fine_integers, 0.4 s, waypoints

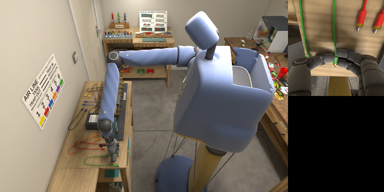R 534 278 853, -6 -2 -100, 27 -96 0, 3, tips 0 -15 157, 15 9 159, -15 13 160. Base. Camera 143 859 2076, 21 -70 -69, -96 -28 0
53445,27838,85286,31025,4207,-1025,337,0,-1479,15710,1517,886,15917,-1517,1330,15964,0,0,0

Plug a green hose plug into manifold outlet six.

53417,27812,87411,31029,4209,-1036,0,0,221,14710,1517,-514,15117,-1517,-172,15154,1,10,1
